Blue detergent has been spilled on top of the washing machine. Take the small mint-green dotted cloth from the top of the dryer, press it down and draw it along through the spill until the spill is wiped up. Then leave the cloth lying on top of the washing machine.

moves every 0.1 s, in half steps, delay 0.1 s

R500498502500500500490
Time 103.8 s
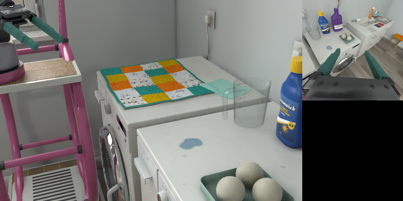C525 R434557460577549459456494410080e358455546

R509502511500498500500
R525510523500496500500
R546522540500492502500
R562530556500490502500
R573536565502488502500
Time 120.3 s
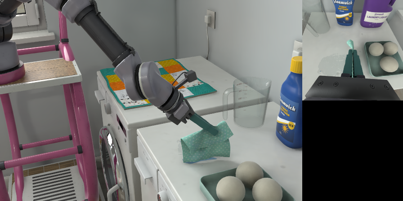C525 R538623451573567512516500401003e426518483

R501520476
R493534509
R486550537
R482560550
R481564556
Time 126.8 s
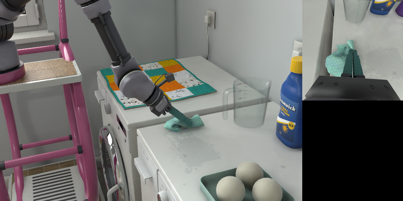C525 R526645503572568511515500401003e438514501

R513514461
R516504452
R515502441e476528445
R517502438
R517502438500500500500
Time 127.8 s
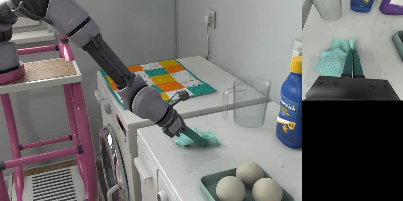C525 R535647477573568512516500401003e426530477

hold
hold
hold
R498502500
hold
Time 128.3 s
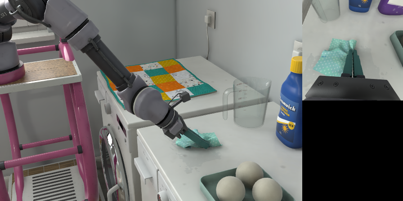C525 R535647476573568512516500401003e425530476

hold
hold
hold
R498500502500500502540
R498498502500500502540
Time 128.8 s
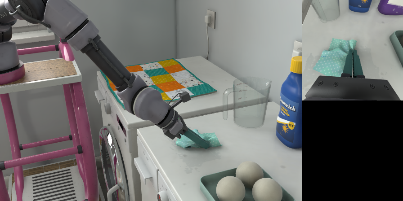C525 R535647476572568512516500401003e425530476

R500496502498500500540
R500494504498500500540
R500492504500500500540
R498490502500500500538
R492478501
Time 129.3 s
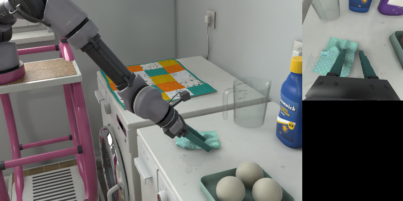C525 R534646476572568511516500401078e425529476

R486462500
R476444497
R466430498
R456420497e448432496
R448420494e442430497
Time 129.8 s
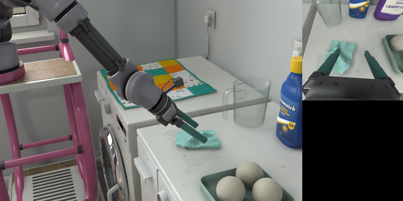C525 R528631475572568511515500401080e416516476

R448424494e445432506
R452432496
R464450498
R476468499
R490484501
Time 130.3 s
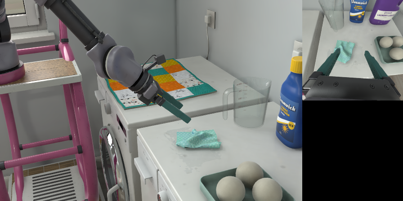C525 R517616474572568511516500401080e406501479

hold
R500498502
hold
hold
hold
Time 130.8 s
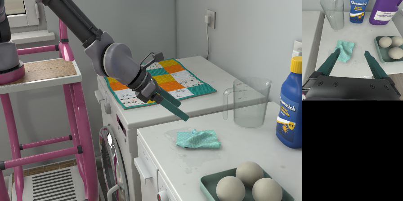C525 R517615473572568511516500401080e405501479

hold
hold
hold
hold
hold
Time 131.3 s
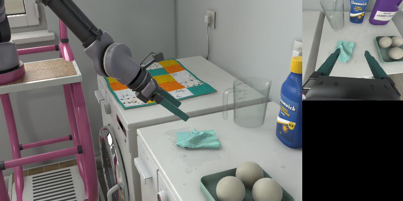C525 R517615473572568511516500401080e406501479

hold
hold
hold
hold
hold
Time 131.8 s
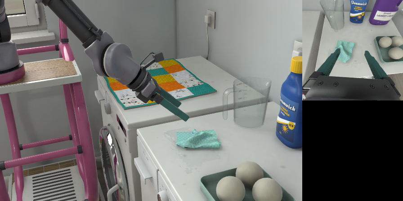C525 R517615473572568511516500401080e406501479

done
